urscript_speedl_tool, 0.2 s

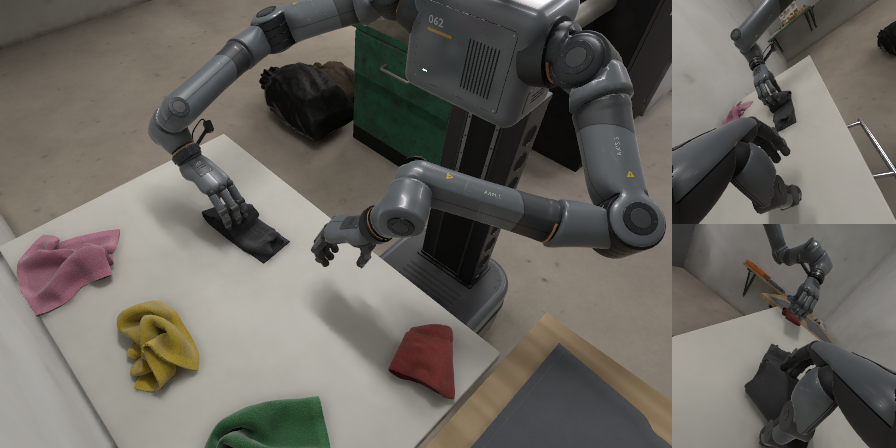R -247 795 766, 18 97 -16, 68 -24 -69, 79, tips 17 -1 124, 28 94 125, 6 95 125, -17 94 121. L 19 738 586, -1 100 0, 90 1 -44, 43, tips 17 -17 124, 26 -76 125, 6 -77 125, -15 -77 121. Base. Camera 953, 0 74 67, 100 0 0

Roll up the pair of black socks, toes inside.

speedl(in_tool([0.001, -0.005, 0.028, 0.00, 0.00, 0.00]), a=5) # right
rq_move(33) # right
set_thumb([0.000, 0.000, 0.000]) # right
set_index([0.000, 0.000, 0.000]) # right
set_middle([0.000, 0.000, 0.000]) # right
set_ring([0.000, 0.000, 0.000]) # right
speedl(in_tool([0.000, 0.000, 0.000, 0.00, 0.00, 0.00]), a=5) # left
rq_move(141) # left
set_thumb([0.000, 0.000, 0.000]) # left
set_index([0.000, 0.000, 0.000]) # left
set_middle([0.000, 0.000, 0.000]) # left
set_ring([0.000, 0.000, 0.000]) # left
set_base([0.000, 0.000, 0.00])
